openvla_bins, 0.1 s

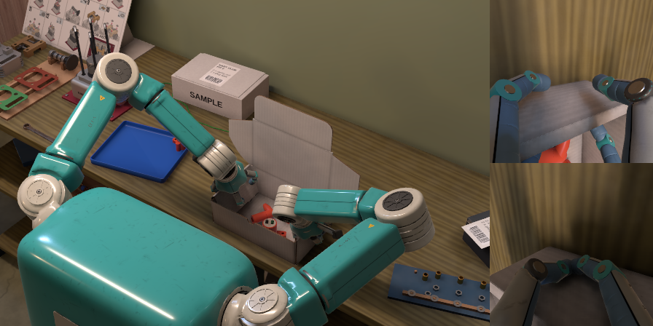R 176 165 1754, 37 36 86, -90 35 24, 11, tips 0 -5 121, 5 0 122, 0 19 119, -20 0 119. L -19 58 1853, 20 31 93, -25 -90 36, 60, tips 0 36 123, 36 0 124, 0 -38 123, -36 0 123. Base. Camera 1296, -1 -76 -64

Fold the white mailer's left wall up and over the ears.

128 128 128 128 128 128 0 128 128 128 128 128 128 128 128 128 128 128 128 125 127 130 134 125 127 121 128 128 128 128 128 128 128 128 128 128 128 128 128 128 128
